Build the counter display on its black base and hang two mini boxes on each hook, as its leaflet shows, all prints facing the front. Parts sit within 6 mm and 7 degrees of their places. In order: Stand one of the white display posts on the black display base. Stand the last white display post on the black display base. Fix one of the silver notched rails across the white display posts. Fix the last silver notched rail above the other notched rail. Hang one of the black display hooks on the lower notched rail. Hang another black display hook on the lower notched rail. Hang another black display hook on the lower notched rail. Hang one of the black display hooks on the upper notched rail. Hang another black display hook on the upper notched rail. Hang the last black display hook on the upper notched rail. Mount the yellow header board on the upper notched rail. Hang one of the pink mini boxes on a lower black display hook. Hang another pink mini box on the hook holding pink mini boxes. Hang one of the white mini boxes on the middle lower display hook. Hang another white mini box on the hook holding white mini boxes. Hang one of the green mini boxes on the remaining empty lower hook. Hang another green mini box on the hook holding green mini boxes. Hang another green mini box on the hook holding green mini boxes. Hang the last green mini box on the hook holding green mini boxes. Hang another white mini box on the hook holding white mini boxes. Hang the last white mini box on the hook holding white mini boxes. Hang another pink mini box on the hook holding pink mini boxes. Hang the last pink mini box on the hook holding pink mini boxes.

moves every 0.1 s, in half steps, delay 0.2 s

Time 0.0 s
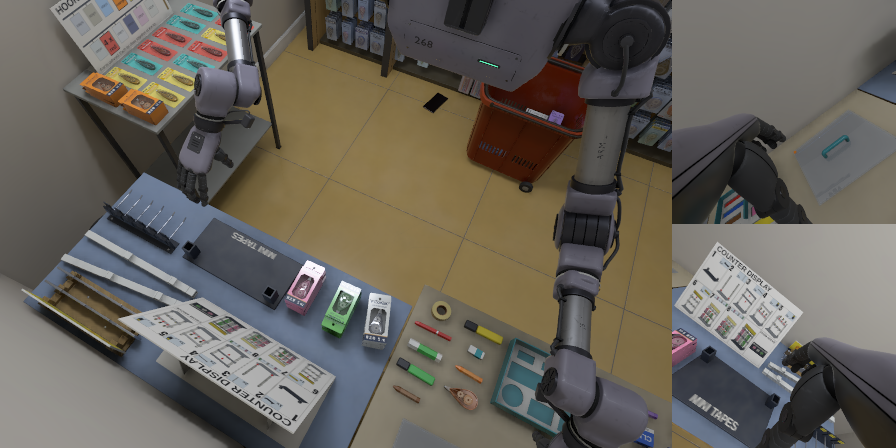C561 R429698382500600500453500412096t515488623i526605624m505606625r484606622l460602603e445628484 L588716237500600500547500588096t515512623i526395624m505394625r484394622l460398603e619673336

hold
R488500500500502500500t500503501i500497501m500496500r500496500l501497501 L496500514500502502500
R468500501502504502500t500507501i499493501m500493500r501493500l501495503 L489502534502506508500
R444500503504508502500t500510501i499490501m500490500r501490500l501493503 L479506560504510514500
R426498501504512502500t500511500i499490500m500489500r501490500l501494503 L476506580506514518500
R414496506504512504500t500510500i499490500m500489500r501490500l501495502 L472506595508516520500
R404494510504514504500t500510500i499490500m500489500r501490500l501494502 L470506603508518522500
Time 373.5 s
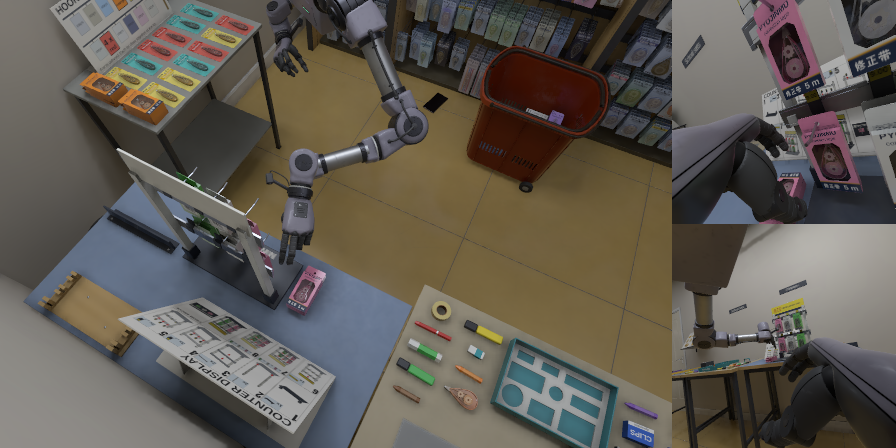C561 R467755544559547434456450425064t515507624i524586625m505586626r489540566l473538560e499708643 L468737355478587455492544590066t515494625i524413625m505413625r489460566l473462559e549713437

L512524474512524474500
L514522476512524476500
L514522476512526478500
L516520476512526478500
L514516478512528478500
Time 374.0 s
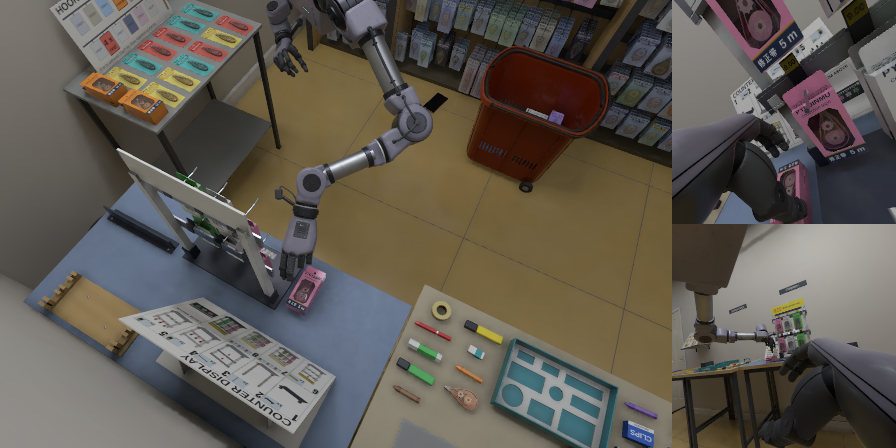C561 R467755544559547434456450425064t515507624i524586625m505586626r489540566l473538560e499708643 L472745348492595469523532592066t515494625i524413625m505413625r489460566l473462559e550705432

L514514480510530480500
L514512480508530482500
L514510482508532482500
L512508484508532484500
L512504484508534484500
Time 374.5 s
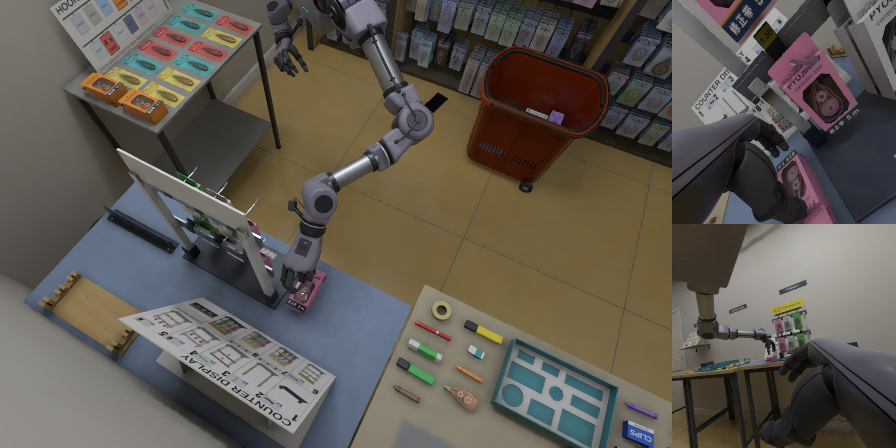C561 R467755544559547434456450425064t515507624i524586625m505586626r489540566l473538560e499708643 L476749343504598479552516584066t515494625i524413625m505413625r489460566l473462559e549700428

L512502486506534486500
L510500486504534488500
L510498488504536490500
L508494490504538490500
L510492492502536492500
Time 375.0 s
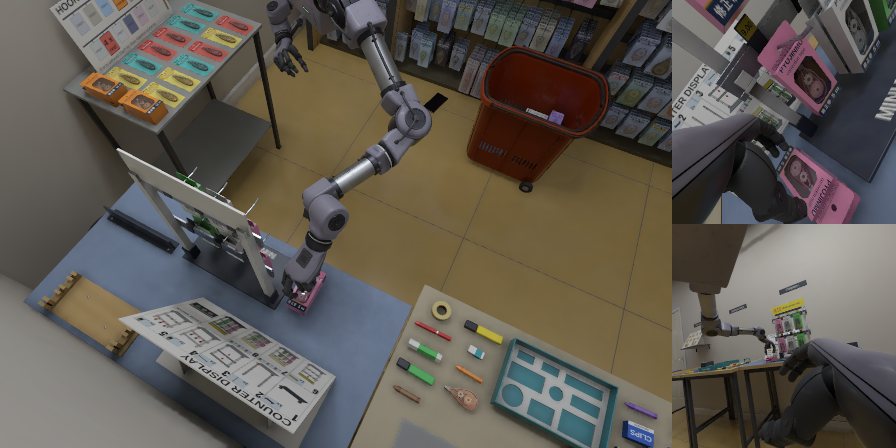C561 R467755544559547434456450425064t515507624i524586625m505586626r489540566l473538560e499708643 L479750339511598482578503563066t515494625i524413625m505413625r489460566l473462559e547697424

L510492494502536494500
L510492496502538494500
L510490496500538496500
L510490498500538498500
L508490502500538498500
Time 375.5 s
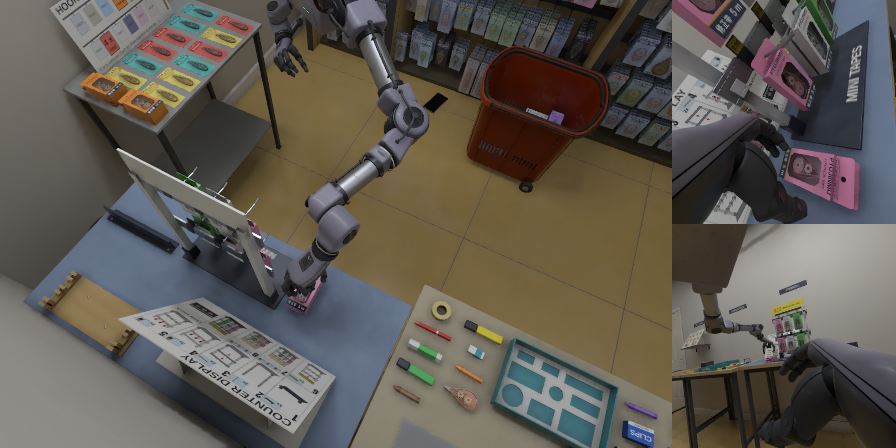C561 R467755544559547434456450425064t515507624i524586625m505586626r489540566l473538560e499708643 L482748337510597480595497532066t515494625i524413625m505413625r489460566l473462559e544693421

L504492506498538498500
L502494506498536500500
L500498508498536502500
L496500510496538502500
L494506510494536502500
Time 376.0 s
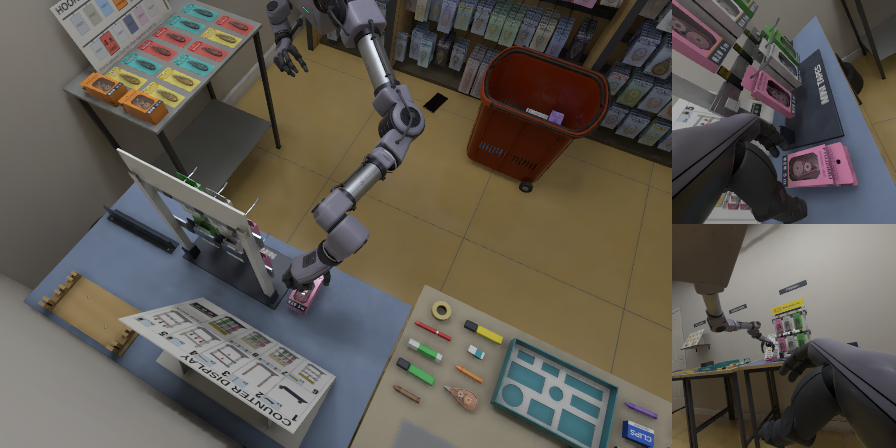C561 R467755544559547434456450425064t515507624i524586625m505586626r489540566l473538560e499708643 L483746338503597476600496497066t515494625i524413625m505413625r489460566l473462559e541691419

L492512510494536504500
L492520510496532504500
L494524508494530502500
L498522506494522502500
L500516504496514502500
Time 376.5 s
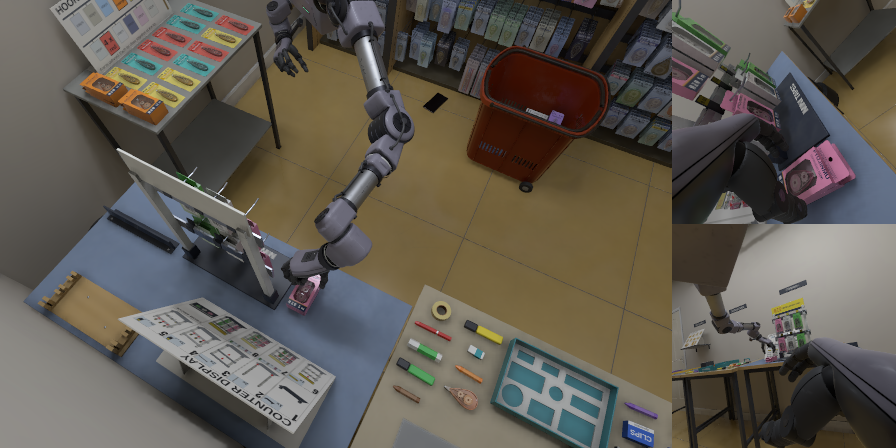C561 R467755544559547434456450425064t515507624i524586625m505586626r489540566l473538560e499708643 L481749340491595472594499465066t515494625i524413625m505413625r489460566l473462559e534694418

L500510502
L500504500500502500500
L500502500
hold
hold
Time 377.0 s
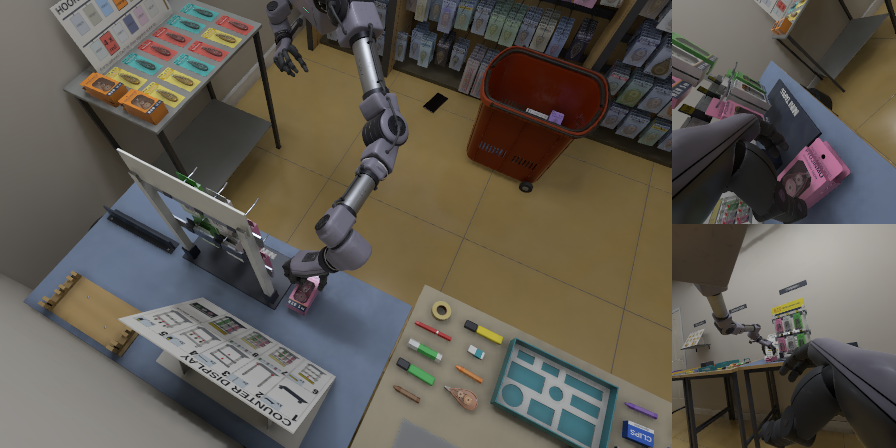C561 R467755544559547434456450425064t515507624i524586625m505586626r489540566l473538560e499708643 L481752341487595470590499456066t515494625i524413625m505413625r489460566l473462559e531696418

hold
L502510496502502500500
L504520496504502500500
L500526498
L500526500
L500526502
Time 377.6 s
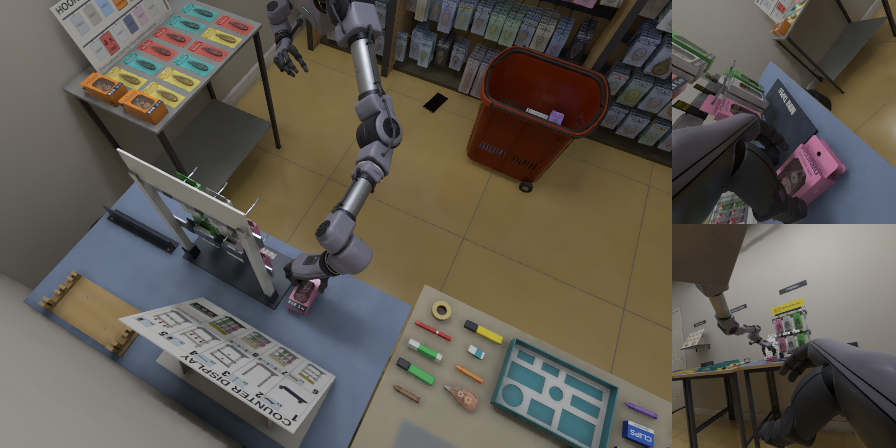C561 R467755544559547434456450425064t515507624i524586625m505586626r489540566l473538560e499708643 L481755340486595472589500455066t515494625i524413625m505413625r489460566l473462559e527697417

L500520500
L500510500
L500504500
hold
Li500502500m500502500
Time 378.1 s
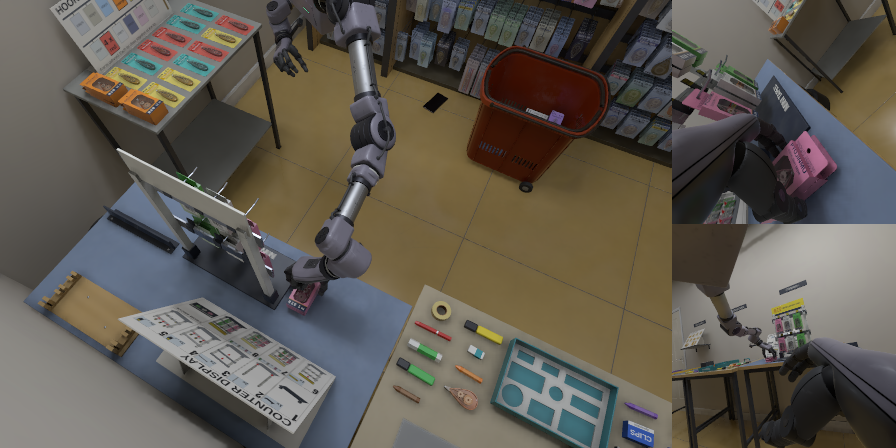C561 R467755544559547434456450425064t515507624i524586625m505586626r489540566l473538560e499708643 L481760341487595472589500455066t515494625i524413625m505413625r489460566l473462559e524699417

Lt500496500i499505500m500505500
Li499505500
Li499505500m500505500
Lt500497500i500505500m500505500
Lt500497500i500505500m500505500
Lt500496500i500505500m500505500
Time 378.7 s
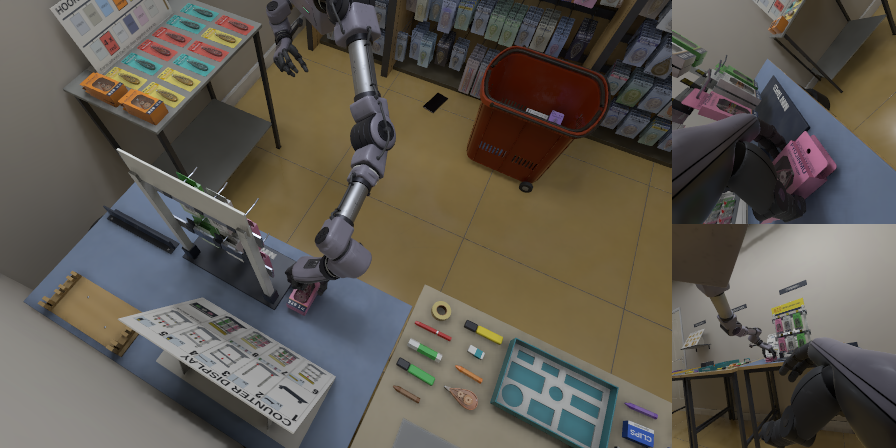C561 R467755544559547434456450425064t515507624i524586625m505586626r489540566l473538560e499708643 L481760341487595472589499455057t515490625i524418625m505418625r489460566l473462559e524699417

Lt500498500i500501500m500501500
Lt500492499i500502500m500503499r500500499l500500499
Lt501486498i500505499m500505498r500500497l500500497
Lt501485498i500506499m500506498
Lt501485498i499509499m500509498r500500497
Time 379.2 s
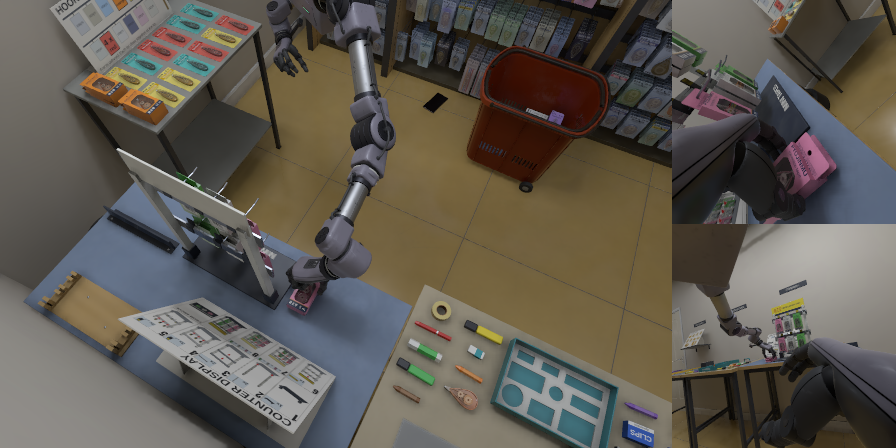C561 R467755544559547434456450425064t515507624i524586625m505586626r489540566l473538560e499708643 L481760341487595472589499455052t515489624i523421625m505421625r489460565l473462559e524699417

Lr500500497l500500498
Ll500500498
Lr500500497l500500498
L500498500r500499497l500499498
L500486500
L500472500r500499498l500499498
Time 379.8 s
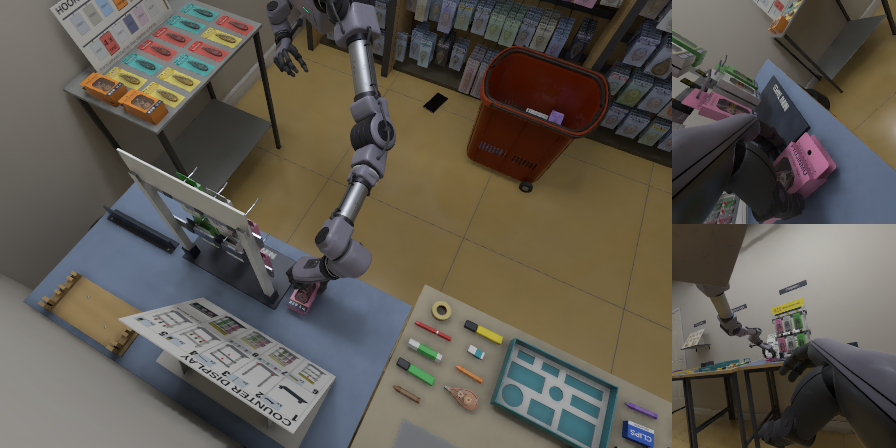C561 R467755544559547434456450425064t515507624i524586625m505586626r489540566l473538560e499708643 L481760341487595472589499455051t515488624i523423625m505422625r489460560l473462555e524699417

L500466498
L500466498502498500500
L500472498504492498500r500499499l500499499
L502476498504484498500
L502476496506476496500
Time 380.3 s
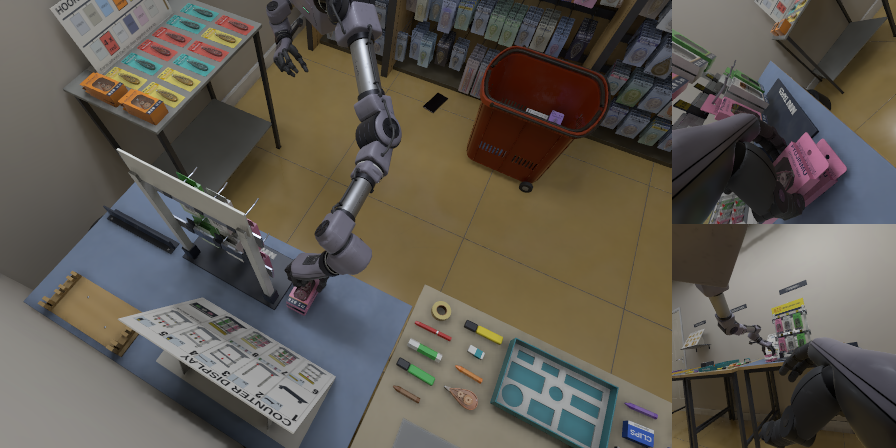C561 R467755544559547434456450425064t515507624i524586625m505586626r489540566l473538560e499708643 L481753340487595472590499456051t515488624i523423625m505422625r488459557l473461552e527697417

L502476496508470494500
L502480496506466494500
L504490498506464494500
L504496500506464494500
L502500500504464494500
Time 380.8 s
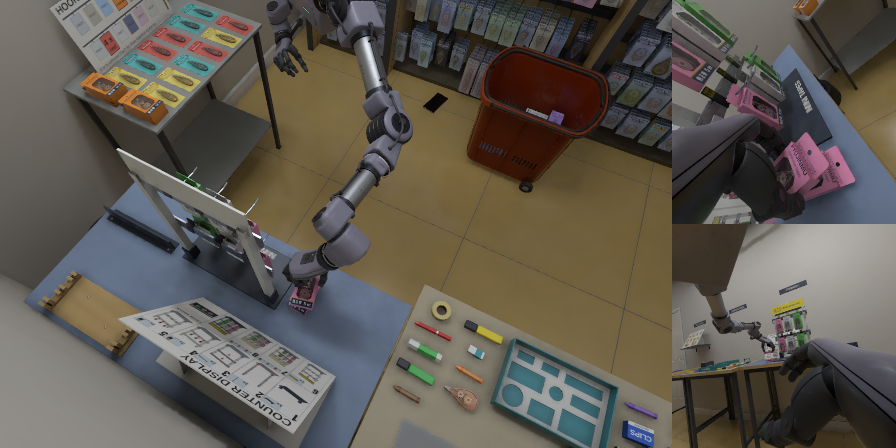C561 R467755544559547434456450425064t515507624i524586625m505586626r489540566l473538560e499708643 L482747340498597476598497478051t515488624i523423625m505423625r488458556l472460551e535694418

L502504500502462494500
L500506502502462496500
L498508506502462498500
L494508508502462498500
L492508512500462500500
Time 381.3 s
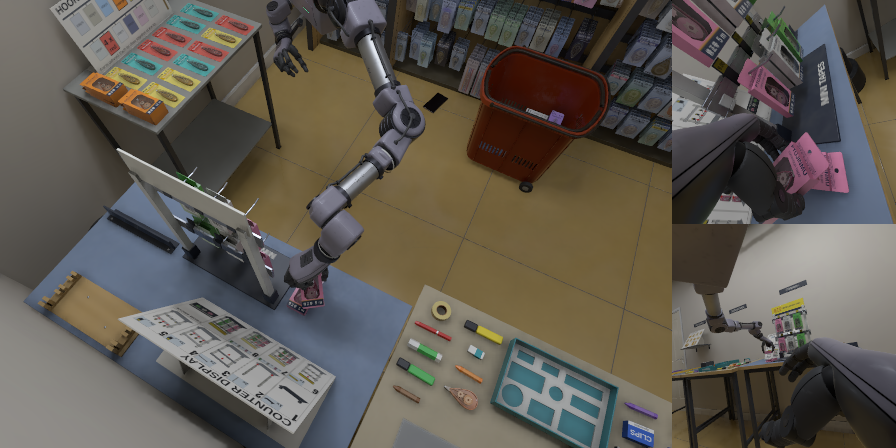C561 R467755544559547434456450425064t515507624i524586625m505586626r489540566l473538560e499708643 L483747340511598481599491514051t515488624i523423625m505423625r488458556l472460551e542692420

L490510514500462500500
L490510516498462502500
L488508518498462504500
L486506522496462506500
L484506524496464508500
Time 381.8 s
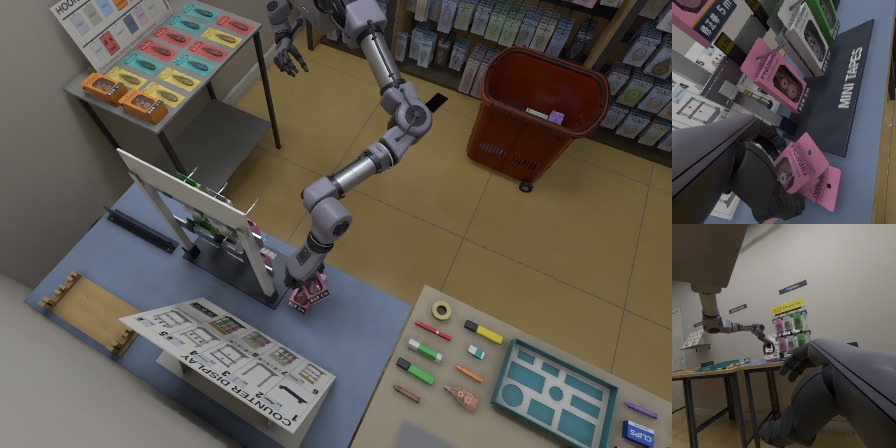C561 R467755544559547434456450425064t515507624i524586625m505586626r489540566l473538560e499708643 L481750343517598487588491548051t515488624i523423625m505423625r488458556l472460551e547692422

L486506526496464508500
L487504528494464510500
L487502528492464514500
L489500528492464516500
L488500526492466516500
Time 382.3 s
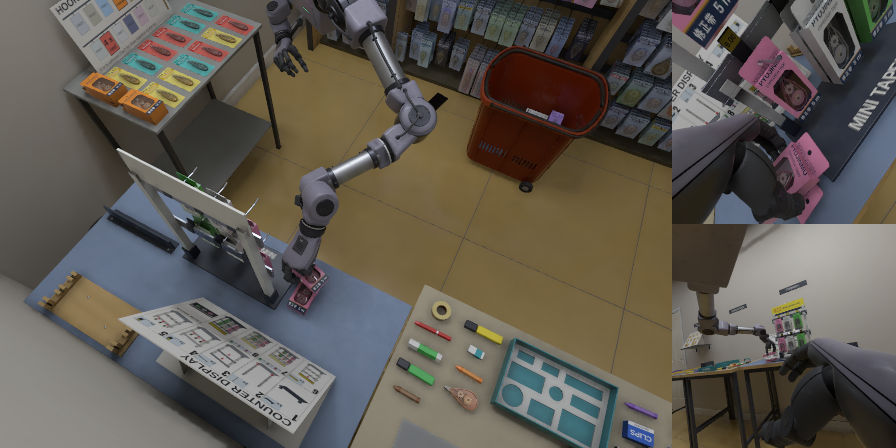C561 R467755544559547434456450425064t515507624i524586625m505586626r489540566l473538560e499708643 L477751350514598488566499575051t515488624i523423625m505423625r488458556l472460551e551694425

L488500524492468518500
L486498524492470520500
L488496522490470522500
L490496520490472524500
L490496522492474524500
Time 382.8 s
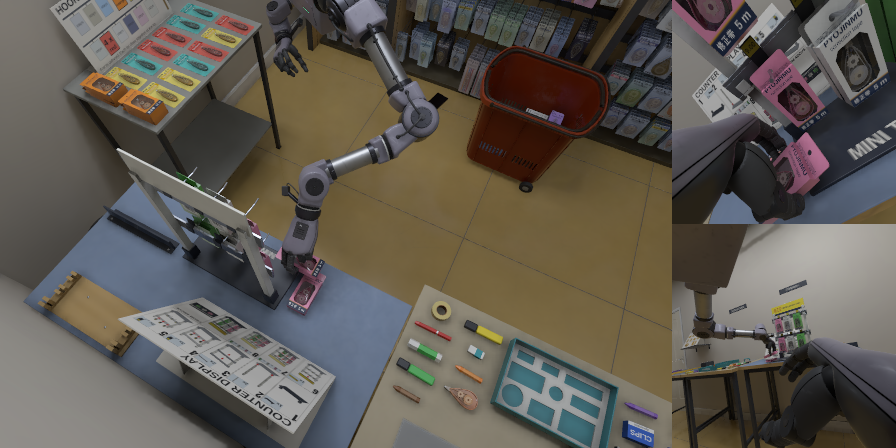C561 R467755544559547434456450425064t515507624i524586625m505586626r489540566l473538560e499708643 L473751357502599483539515591051t515488624i523423625m505423625r488458556l472460551e553700430

L490496522492474526500
L490494522490474526500
L492496522490474526500
L494494522491476528500
L496494522491476528500
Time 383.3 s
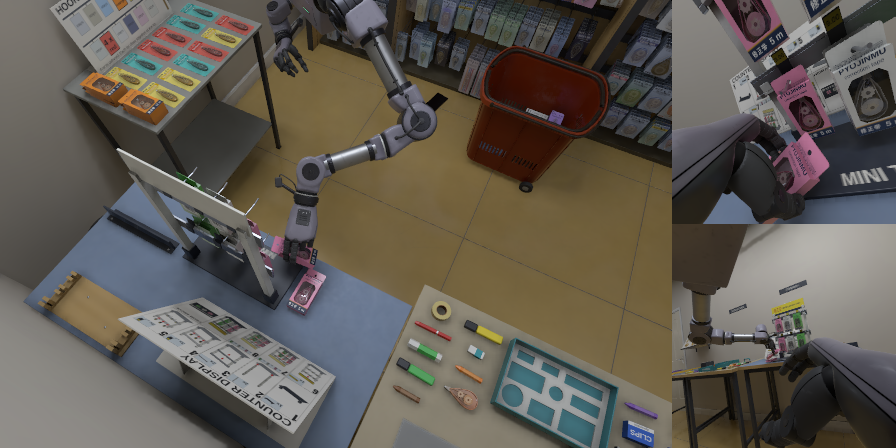C561 R467755544559547434456450425064t515507624i524586625m505586626r489540566l473538560e499708643 L470749363484595473509529595051t515488624i523423625m505423625r488458556l472460551e554708437

L498494522491476528500
L496494524491476528500
L498494522491478528500
L500494522491478530500
L502492522491478530500
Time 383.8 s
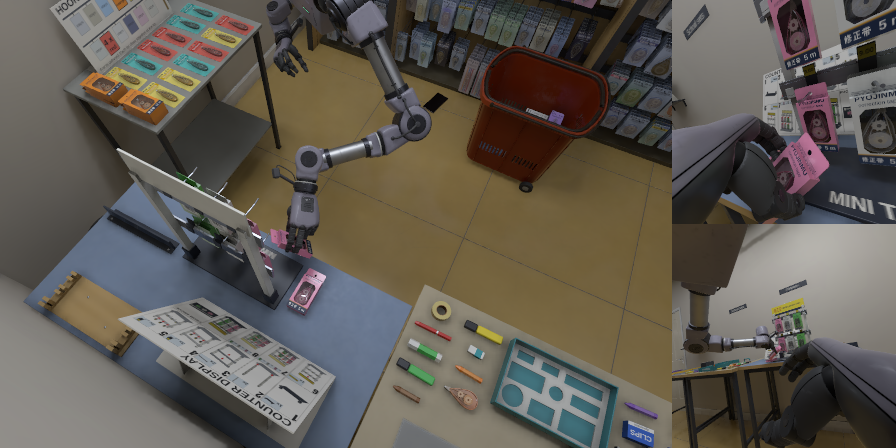C561 R467755544559547434456450425064t515507624i524586625m505586626r489540566l473538560e499708643 L468747369468585459478535591051t515488624i523423625m505423625r488458556l472460551e553719446

L500492522491478528500
L500492520491478528500
L500492518491478530500
L500492518491480530500
L500494516491480532500
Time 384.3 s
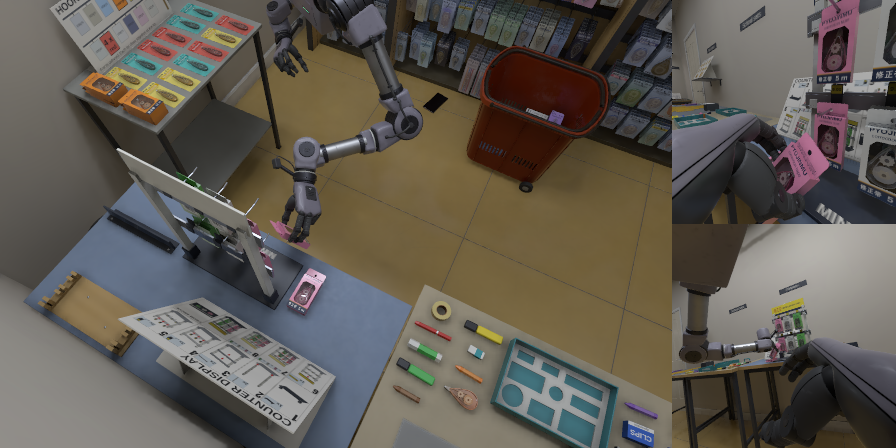C561 R467755544559547434456450425064t515507624i524586625m505586626r489540566l473538560e499708643 L468744374456570444450533580051t515488624i523423625m505423625r488458556l472460551e550728457

L500494514491478532500
L498494510491478530500
L496494508491480530500
L492494502491480530500
L490496496493480530500
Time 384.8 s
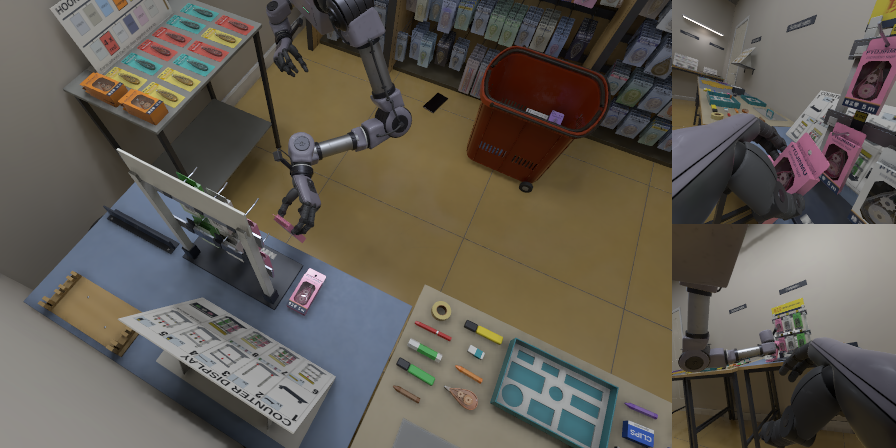C561 R467755544559547434456450425064t515507624i524586625m505586626r489540566l473538560e499708643 L468741377451551429427521565051t515488624i523423625m505423625r488458556l472460551e543736467

L488496488493482528500
L488498482492484524500
L488500478494490516500
L488500478498496508500
L488500480500498504500
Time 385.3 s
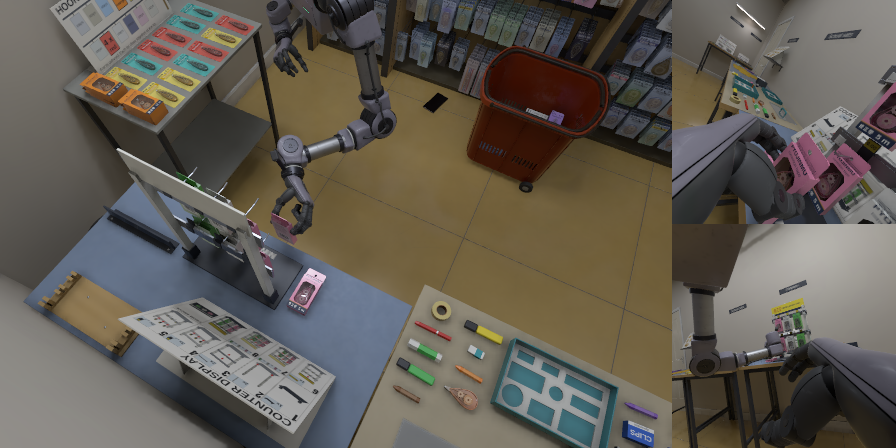C561 R467755544559547434456450425064t515507624i524586625m505586626r489540566l473538560e499708643 L465739375453531417414504550051t515488624i523423625m505423625r488458556l472460551e532741470

L490500480
L492500486
L496500492
hold
hold
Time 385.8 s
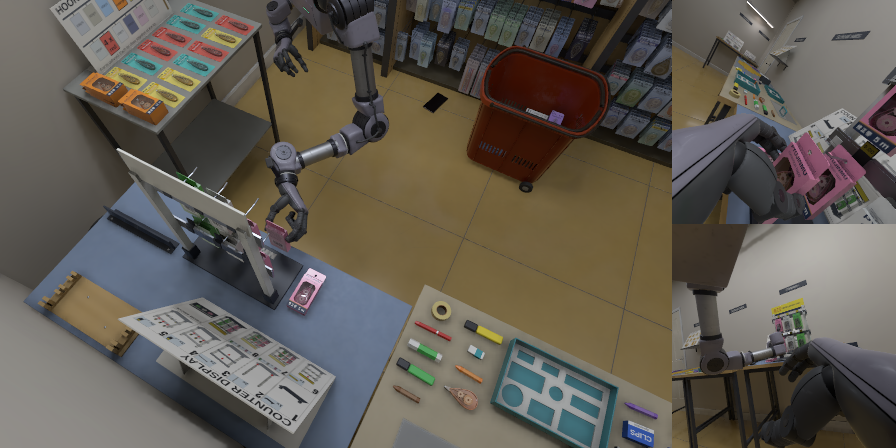C561 R467755544559547434456450425064t515507624i524586625m505586626r489540566l473538560e499708643 L462739370454529416412501548051t515488624i523423625m505423625r488458556l472460551e527741467

hold
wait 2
L494490490
L490482480502502498500
L490484478
L492492486
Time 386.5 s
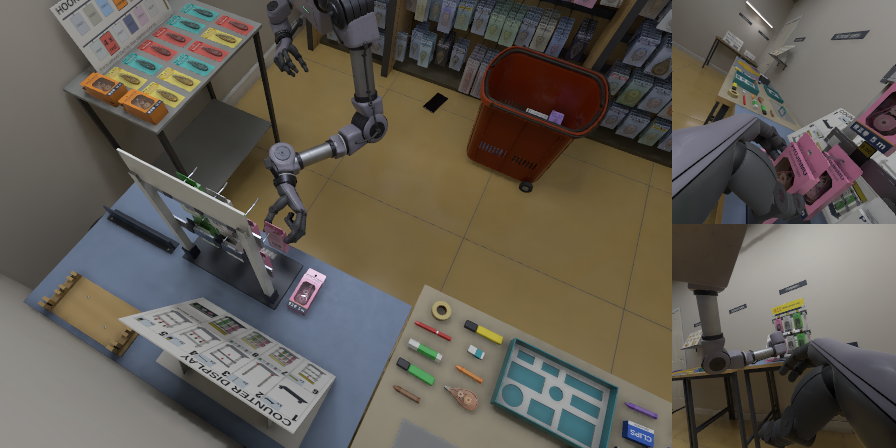C561 R467755545559547434456450425064t515507624i524586625m505586626r489540566l473538560e499708643 L461738368454529416413501548051t515488624i523423625m505423625r488458556l472460551e526741466

L494498492t500485499i500508499m500507499r500499500l500499499
L494500490
L494502486
L492504484
L492504486
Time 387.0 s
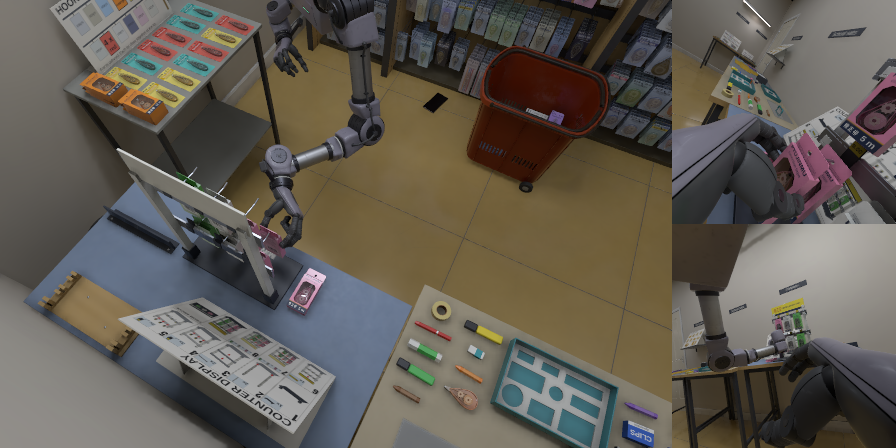C561 R467755544559547434456450425064t515507624i524586625m505586626r489540566l473538560e499708643 L459736364454530417413501549051t514488624i523423625m505422625r488457556l472459551e523740462

L492504486
L490502482
L488500478
L488500478
L490500482
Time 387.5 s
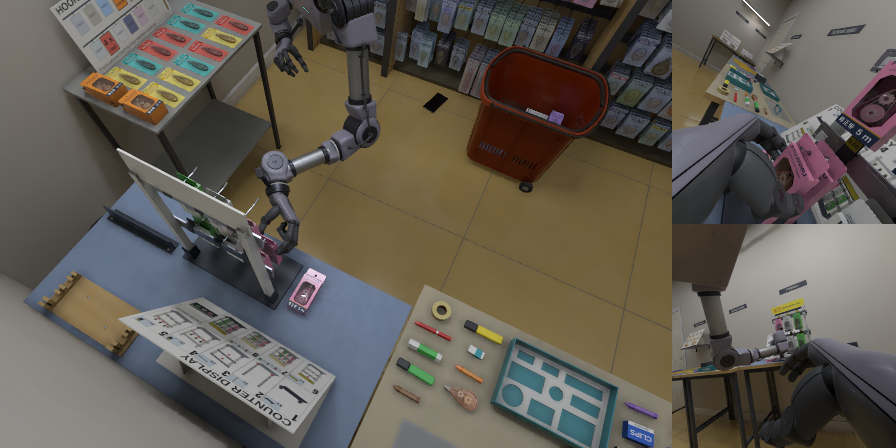C561 R467755544559547434456450425064t515507624i524586625m505586626r489540566l473538560e499708643 L457737360454530417413501549051t514488624i523423625m505422625r488457556l472459551e520740460

L494500490t502484498
L498500496
hold
hold
Lt502489499i500506499m500506499
Lt500496500i500502500m500502500
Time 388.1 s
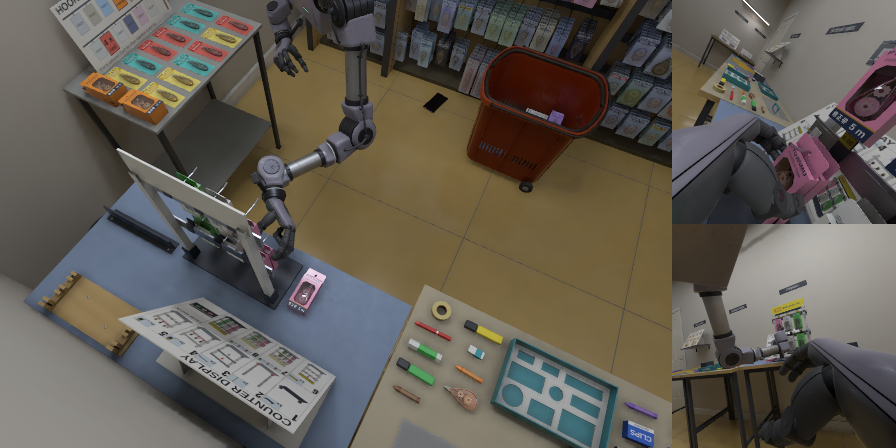C561 R467755544559547434456450425064t515507624i524586625m505586626r489540566l473538560e499708643 L455737356454530417413501549051t515488624i523423625m505422625r488457556l472459551e516739458

Lt499500500i500499500m500499500
Lt499500500
Lt500501500i500499500m500499500
Li500499500m500499500
Lt501503500i500497500m500497500
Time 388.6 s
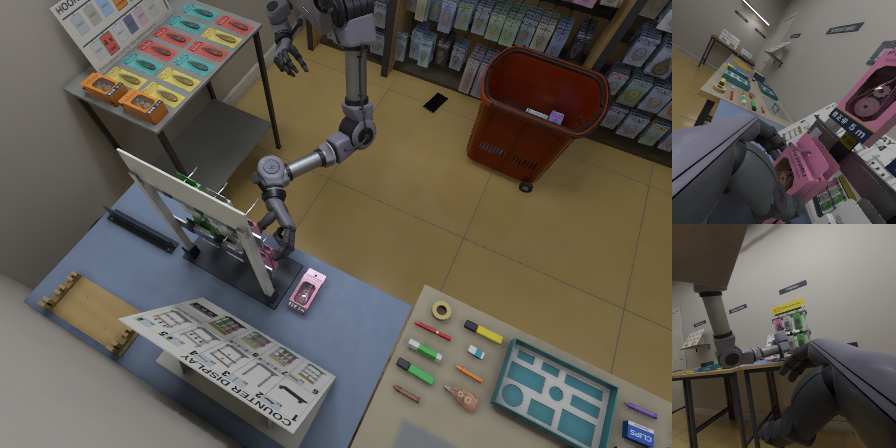C561 R467755544559547434456450425064t515507624i524586625m505586626r489540566l473538560e499708643 L455737356454530417413501549054t514490624i523421625m505421626r488457556l472459551e516739458

Lt501505500i501494500m500494500r500501503l500501502
Lt500503500r500501505l500501504
Lt500501500r500501505l500501504
L502500504t500498500r500501505l500501505
L512500520r500501504l500501504
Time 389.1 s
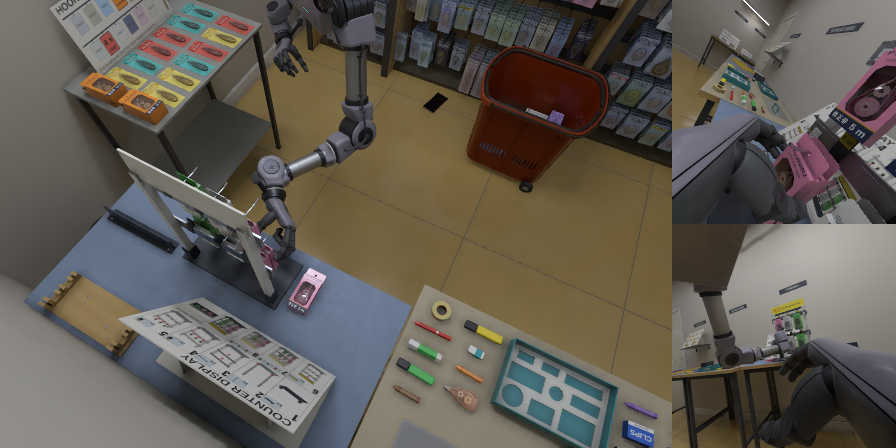C561 R467755544559547434456450425064t515507624i524586625m505586626r489540566l473538560e499708643 L455737356454530417413501549064t515494624i524415625m505415626r488458560l472460553e516739458

L521500536500502500500t500501500i500498500m500498500r500501504l500501504
L521500538t500501500l500501502
L517500528500502498500
L512500518502506492500l500501501
L512502514504510486500
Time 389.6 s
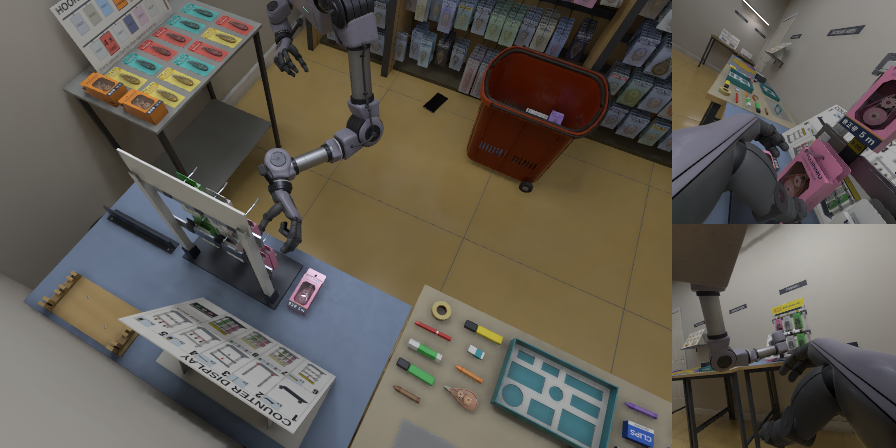C561 R467755545559547434456450425064t515507624i524586625m505586626r489540566l473538560e499708643 L459737363453530417413501550066t515494624i524413625m505413626r489460566l473462559e522740461

L514504512506514480500
L514506508506518476500
L514510500507520472500
L512512492507520470500
L510512486507522470500
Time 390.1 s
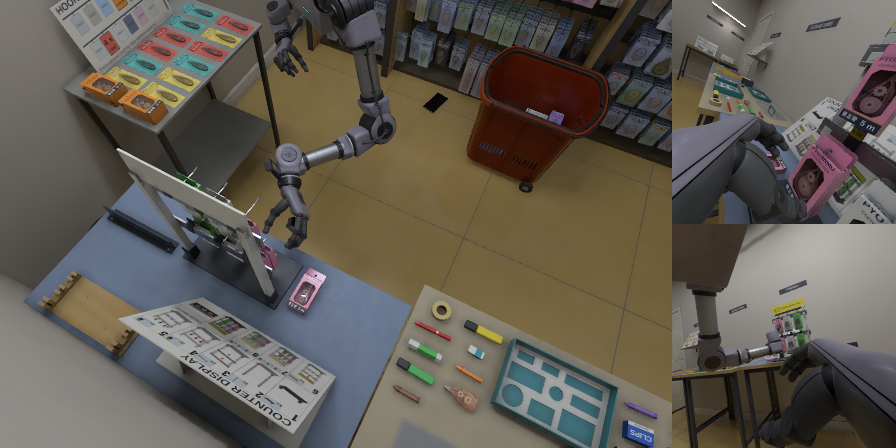C561 R467755544559547434456450425064t515507624i524586625m505586626r489540566l473538560e499708643 L462739367449542425422513561066t515494624i524413625m505413626r489460566l473463560e532738461

L508512482509522472500
L510512476509522472500
L508514474509522472500
L507514472509524470500
L507514472509524472500
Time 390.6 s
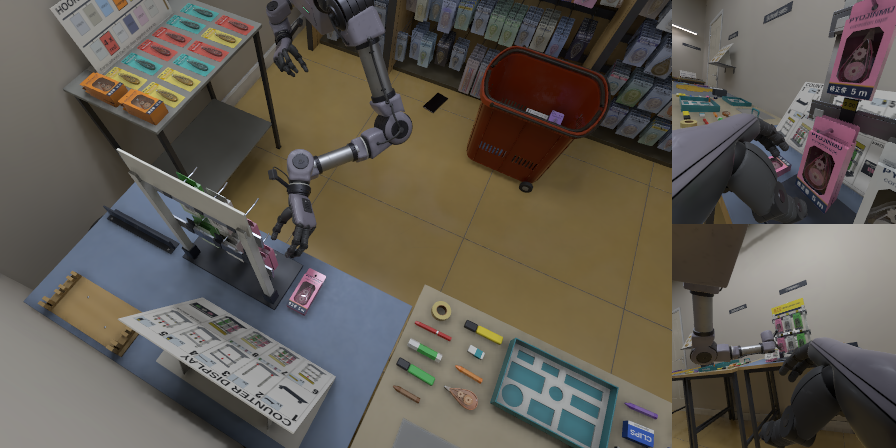C561 R467755544559547434456450425064t515507624i524586625m505586626r489540566l473538560e499708643 L465743362450562440442527577066t515494624i524413625m505413626r489460566l473463560e542730454

L507512472507522472500
L507512472507522472500
L507512470509524472500
L511512470510524474500
L511510468508526474500
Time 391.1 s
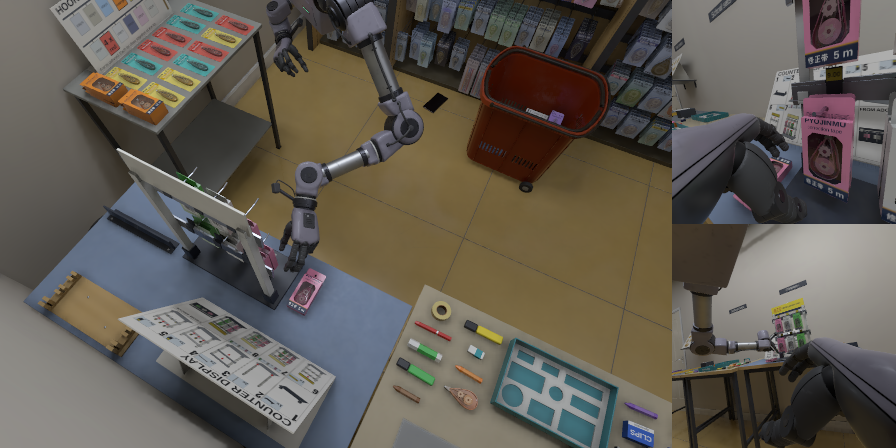C561 R467755544559547434456450425064t515507624i524586625m505586626r489540566l473538560e499708643 L467748355457579456468533589066t515494624i524413625m505413626r489460566l473463560e548721444

L511508468508526474500
L509506470508526474500
L511504470506528476500
L511504470506528478500
L511504472506530478500
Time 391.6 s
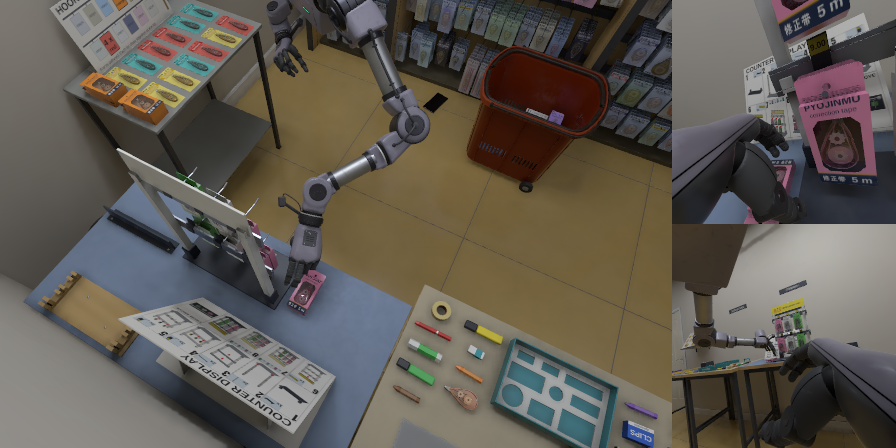C561 R467755544559547434456450425064t515507624i524586625m505586626r489540566l473538560e499708643 L470751347470591471500530595066t515494624i524413625m505413626r489460566l473463560e550711436

L508502474504530478500
L508500476504530480500
L510500480504532482500
L512500482502534482500
L510500484500534482500
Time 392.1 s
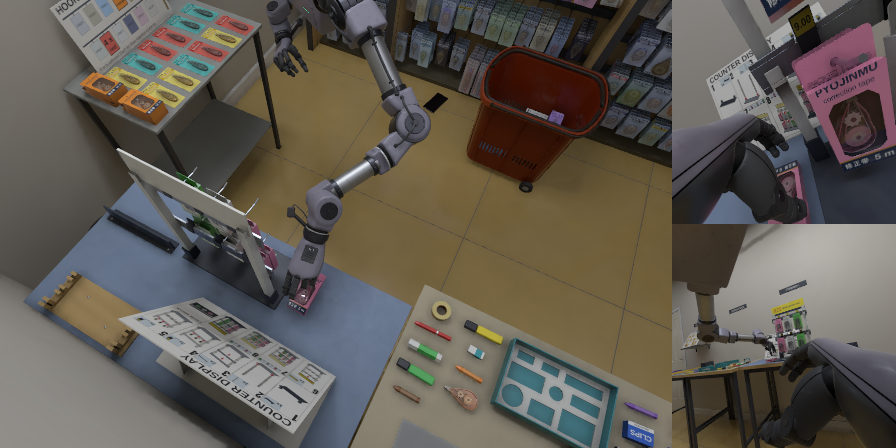C561 R467755544559547434456450425064t515507624i524586625m505586626r489540566l473538560e499708643 L473752341482597483532523592066t515494624i524413625m505413626r489460566l473463560e549705430

L510502486500534484500
L510500488500534484500
L510498490500534484500
L510498492500536486500
L510496494498536488500
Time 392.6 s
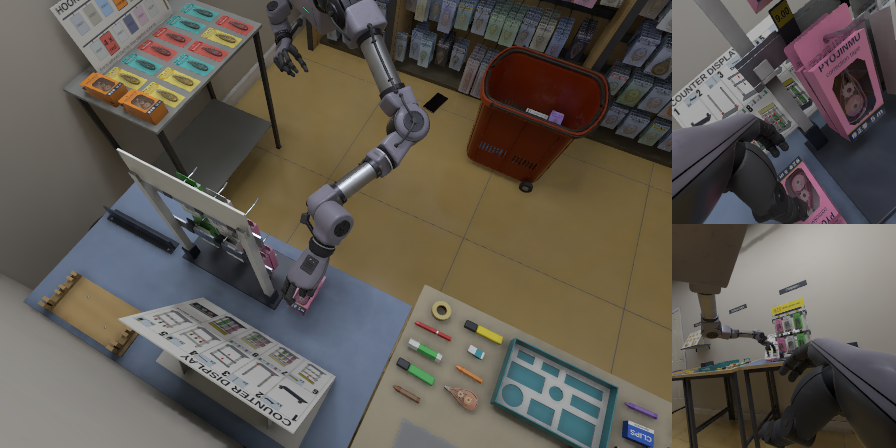C561 R467755544559547434456450425064t515507624i524586625m505586626r489540566l473538560e499708643 L477753337492599487563515577066t515494624i524413625m505413626r489460566l473463560e546700426

L510494496496536488500
L510496498498536490500
L510494498498536490500
L510492500496536492500
L512494502496536492500
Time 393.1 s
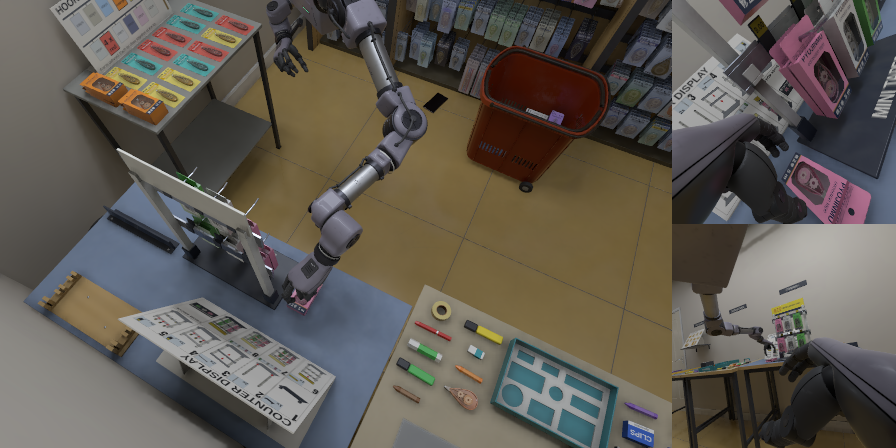C561 R467755544559547434456450425064t515507624i524586625m505586626r489540566l473538560e499708643 L479752335498599486586508551066t515494624i524413625m505413626r489460566l473463560e543696423

L512494504496536494500
L510494506496538496500
L510496506494538496500
L508498508494536496500
L504498510494536496500
